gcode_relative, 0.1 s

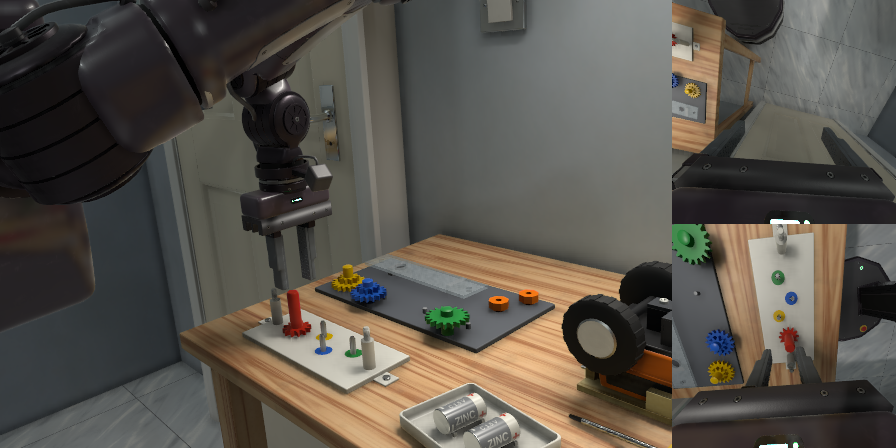R 414 -72 79, 0 0 -100, -99 17 0, 34. L 554 307 293, 0 0 -100, 0 100 0, 110. Base. Camera -135 -656 373, 71 65 -28, 65 -75 -9

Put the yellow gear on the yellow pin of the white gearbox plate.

T1 G91 G1 X20.6 Y5.7 Z1.6
T2 G91 G1 X0.3 Y0.1 Z-0.2
